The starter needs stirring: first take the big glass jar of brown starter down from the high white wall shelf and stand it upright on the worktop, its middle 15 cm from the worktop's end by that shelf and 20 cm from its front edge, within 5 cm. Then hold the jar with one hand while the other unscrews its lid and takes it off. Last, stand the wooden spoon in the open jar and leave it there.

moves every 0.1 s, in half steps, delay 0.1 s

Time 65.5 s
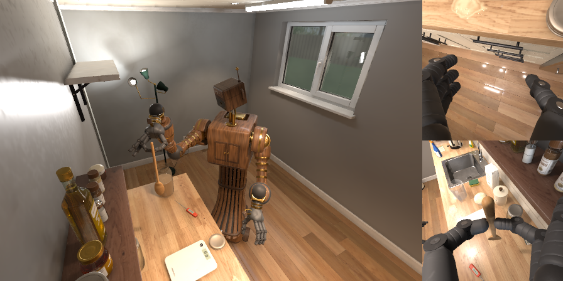C530 R429627442508552415400500491006t500485629i523593637m500509631r477590638e438678517 L547740414481581444444538574100t500560645i523442647m500442647r477442647e581753504

R474460559488470496500
R472466567488470496500t500503498m500496498
R471476573488470496500
R471486577490470497500i500502498r500499501
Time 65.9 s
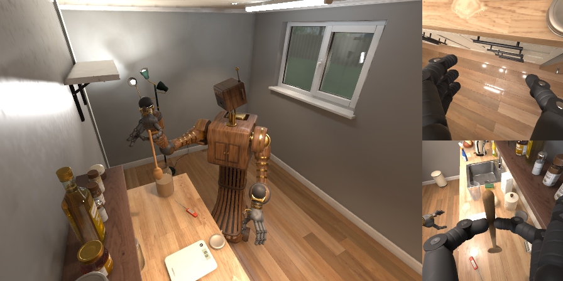C530 R424619456528544415405500469006t500486629i523592638m500510631r477590638e425675525 L547740414481581444444538574100t500560645i523442647m500442647r477442647e581753504

R474498581491470495500t500504498i500502499m500495497r500497502
R475508586492470494500i500501499m500494497r500495503
R476516589494468495500i500501499r500495503
R479522588494468495500i500499500r500495503
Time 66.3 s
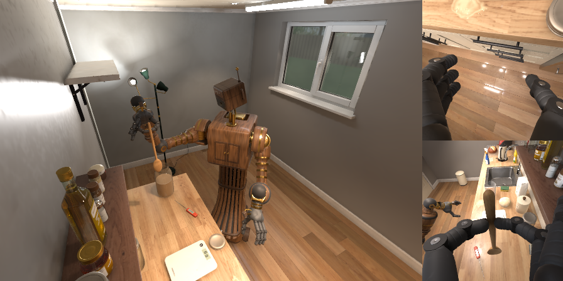C530 R419619474547537420414500449006t500486628i523592638m500510631r477587640e410679537 L547740414481581444444538574100t500560645i523442647m500442647r477442647e581753504

R484528587494470495500i500496502
R489532582494470495500i500495503
R494532573495474493500i500494504
R496530563497478494500i500494503
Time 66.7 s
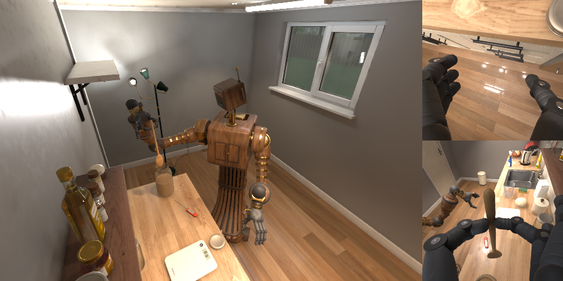C530 R417625493565531431427499431006t500486628i523588640m500510631r477583643e398687553 L547740414481581444444538574100t500560645i523442647m500442647r477442647e581753504

R497526553497480494500
R501522546496482495500 L502498501
R502518539497486496500
R500516534497488496500t500503499
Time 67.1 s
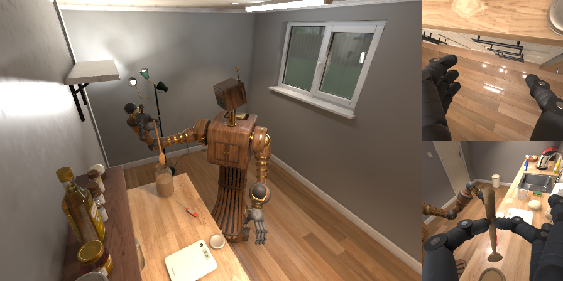C530 R417630505575527440437499422006t500486628i523583642m500510631r477583643e391693566 L548740414481581444444538574100t500560645i523442647m500442647r477442647e581753504

R497516528498488495500t500502499i500502499m500495497r500502499 L498500499
R499514524499490497500i500504498r500504498
R502510522499492497500t500502499i500505497m500496497r500505497
R503506520499494497500i500505497r500505497
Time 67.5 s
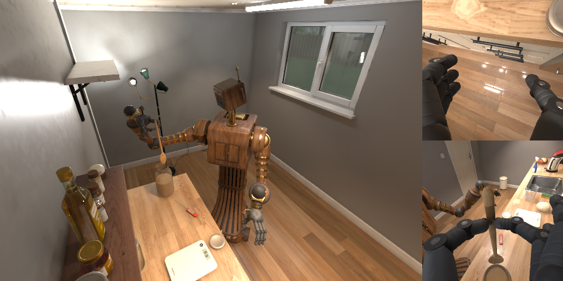C530 R417633511580524445443500418006t500486629i523585641m500509631r477585642e389696575 L547740414481581444444538574100t500560645i523442647m500442647r477442647e581753504

R502504513i500504498
R501500503500498500500 L502500501
R501500498500498500500
Ri500501500m500496498r500502499
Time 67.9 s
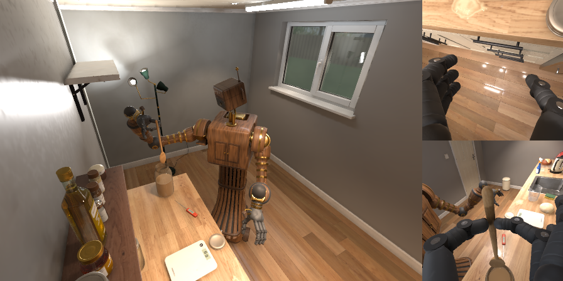C530 R417634513582523447446500416006t500486629i523590639m500509631r477589639e388697579 L547740414481581444444538574100t500560645i523442647m500442647r477442647e581753504

hold
R492504507
R480514512i500502498
R476522512500498500500
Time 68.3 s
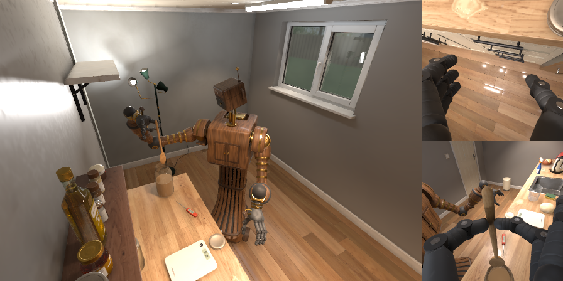C530 R416635513582523447446500416006t500486629i523591638m500509631r477591638e388697579 L547741414481581444444538574100t500560645i523442647m500442647r477442647e581753504

R477526515500496500500
R483538511500494500500i500499501
R492550503500492500500 L503500499
R496562498500490500500
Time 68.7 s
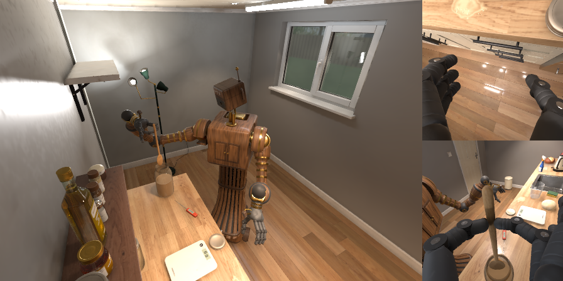C530 R411643516583522450448500414006t500486629i523593637m500509631r477591638e387699588 L547740414481581444444538574100t500560645i523442647m500442647r477442647e581753504

R498570499500490500500i500499500
R499578502500488500500i500501499
R501586503500488500500
R502590501502488501500i500499500
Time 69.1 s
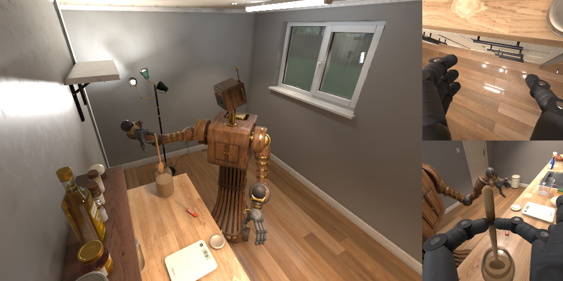C530 R411659516588522457456500410006t500486629i523591638m500509631r477591638e386703598 L547740414481581444444538574100t500560645i523442647m500442647r477442647e581753504

R499590502501488503500
R499586502499488502500t500503499m500495498r500499500
R500582500500488500500t500503498i500499501m500495497r500499501
R500576500502490501500t500504498i500497502m500494497r500497502 L500498500
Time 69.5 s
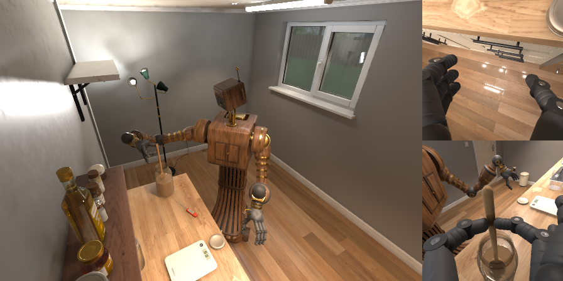C530 R411679516591522465464500407006t500485629i523590638m500509631r477590639e387706605 L547740414481581444444538574100t500560645i523442647m500442647r477442647e581753504

R498568499m500495497r500496502
R497556501t500503498i500496502r500498501
R499544502i500499501m500496498r500499500
R499534502i500502499r500502499
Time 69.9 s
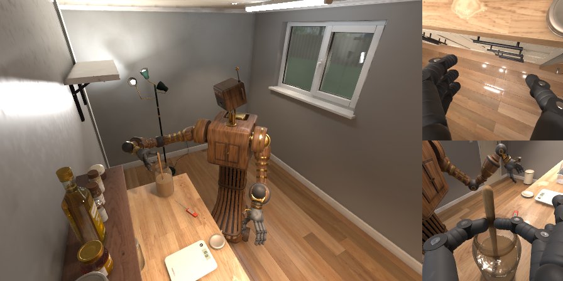C530 R411693516592522468467500406006t500485629i523586640m500509631r477587640e389711607 L547740414481581444444538574100t500560645i523442647m500442647r477442647e581753504

R499526502
R498518504t500503499i500503498r500503498
R496514503
R496510503
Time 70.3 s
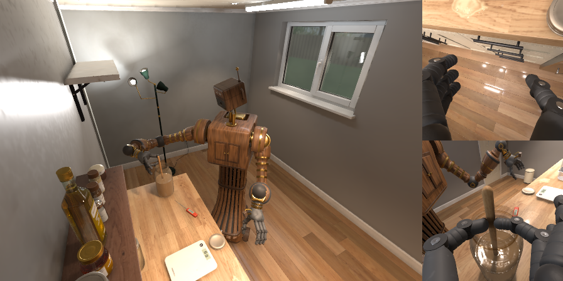C530 R411698516592523468467500405006t500486629i523589639m500509631r477589639e389712609 L548740414481581444444538574100t500560645i523442647m500442647r477442647e581753504

hold
L500500500
hold
R500498500
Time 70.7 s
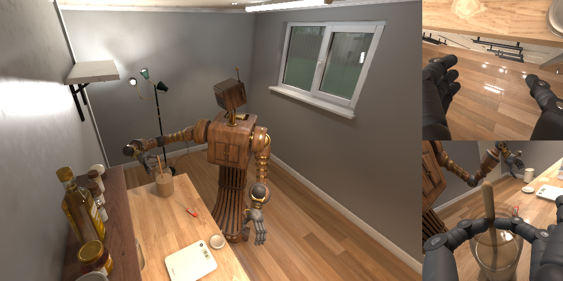C530 R410699516592523468467500406006t500486630i523590638m500509631r477590638e389711610 L547740414481581444444538574100t500560645i523442647m500442647r477442647e580753504

hold
Rt500502499m500497499
Rt500501500m500499500
Rt500499500m500501500
